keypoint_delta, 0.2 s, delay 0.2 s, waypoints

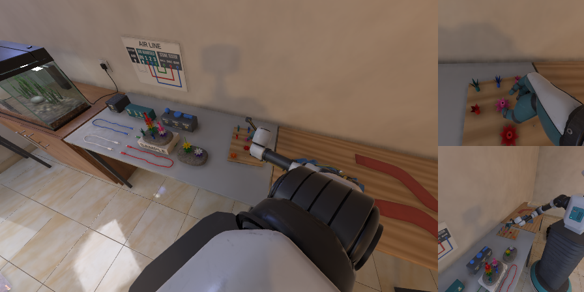R 195 648 597, -35 87 36, 72 0 70, 21, tips 15 22 125, 15 72 126, 7 43 74, -10 40 66, -21 39 60. Base. Head -40 51. Camera 705, 0 78 63, 100 0 0

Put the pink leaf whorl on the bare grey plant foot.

R489522510512500510489501488t500512500i500488500m500500500r500500498l499500499 B500500500
